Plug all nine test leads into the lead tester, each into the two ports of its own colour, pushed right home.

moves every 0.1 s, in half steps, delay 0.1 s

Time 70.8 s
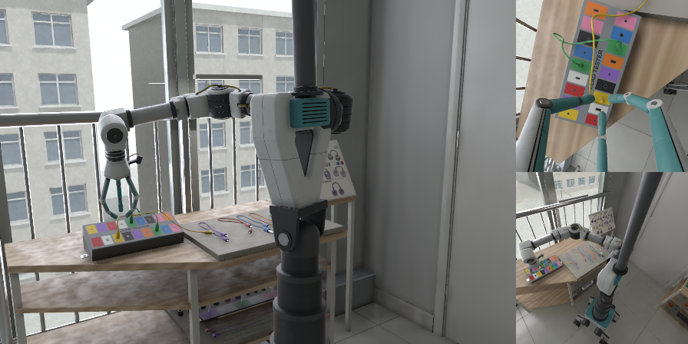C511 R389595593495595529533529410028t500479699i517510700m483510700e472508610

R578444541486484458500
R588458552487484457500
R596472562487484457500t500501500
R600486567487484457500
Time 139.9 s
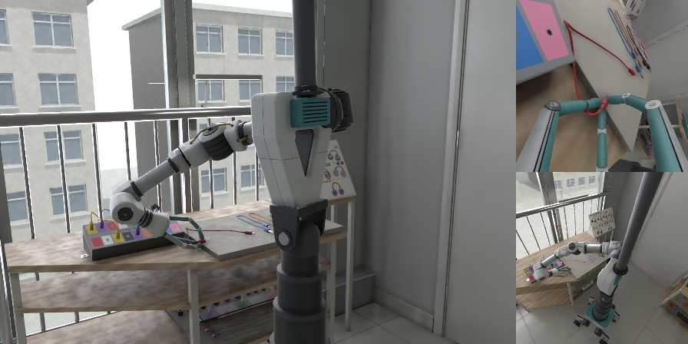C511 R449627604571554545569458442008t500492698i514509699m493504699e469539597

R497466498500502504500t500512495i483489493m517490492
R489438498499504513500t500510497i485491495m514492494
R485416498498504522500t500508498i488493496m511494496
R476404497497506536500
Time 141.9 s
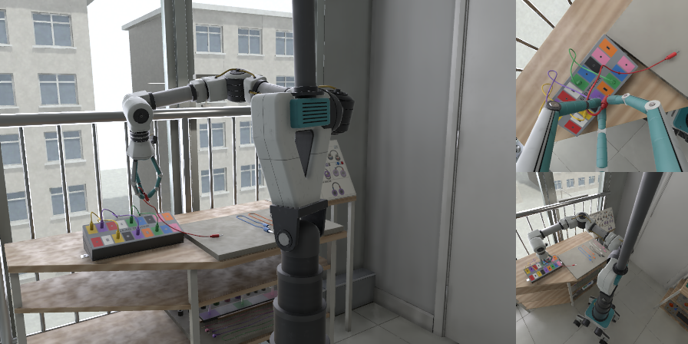C511 R403584603490595528565528429008t500493699i514508699m493504699e486495625

R429508505495508549500
R428522507496506545500
R425536510496506537500
R428554514497502524500
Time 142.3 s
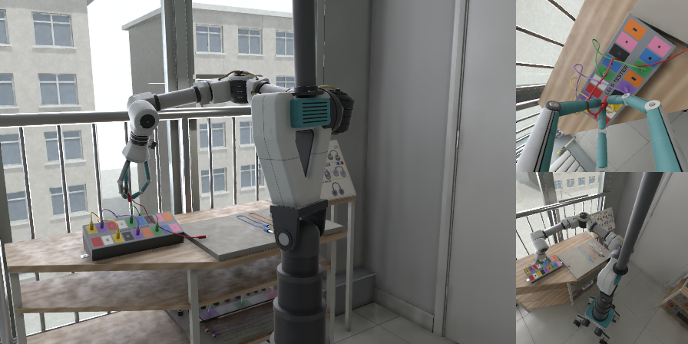C511 R389585604466590527552542425008t500493699i514508699m493504699e488497628

R434564515499502513500
R450564516500500507500
R465556514
R480540509
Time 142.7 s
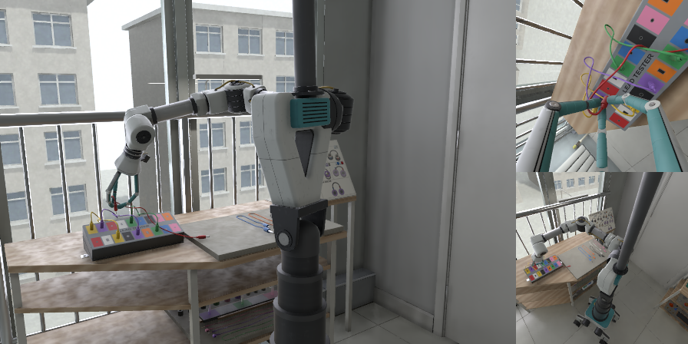C511 R377594606457587526546546424008t500493699i514508699m493504699e485505626

R491526506
hold
hold
hold
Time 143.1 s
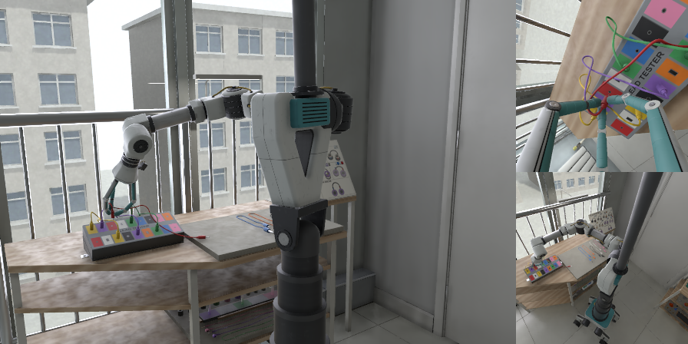C511 R375600608456586526546546424008t500493699i514508699m493504699e483509625

hold
hold
hold
R499508502499498506500t500509497i486491495m513492495
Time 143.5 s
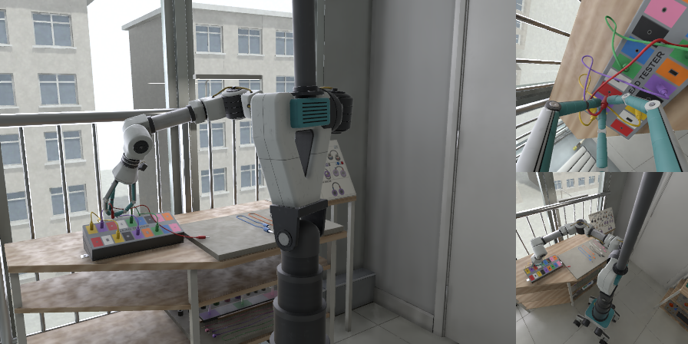C511 R375600608456586526546546424008t500493699i514508699m493504699e483510625

R498516503496496510500m514492494
R499522506496496510500t500510497
R499520506497496508500
R498518503
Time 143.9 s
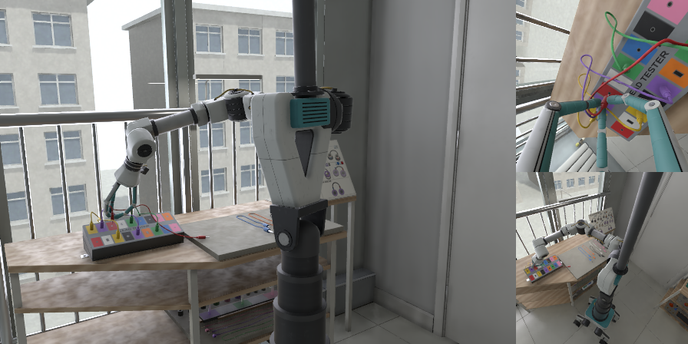C511 R374603609452585524545547424008t500493699i514508700m493504699e485511627

R497516501
R497514501
R499514502
R500516504
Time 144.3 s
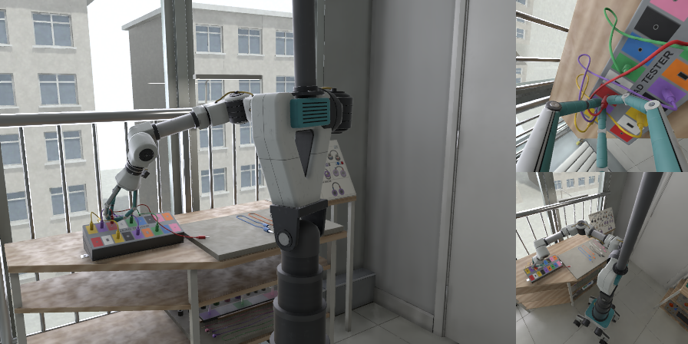C511 R374605609451584523545547424007t500493699i514508700m493504699e486513628

R500520504t500511496i484491494m515491494
R499524506t500512495i482490493m517491492
R500522504t500514495i481488492m519490492
Rt500514495i480488492m520490491
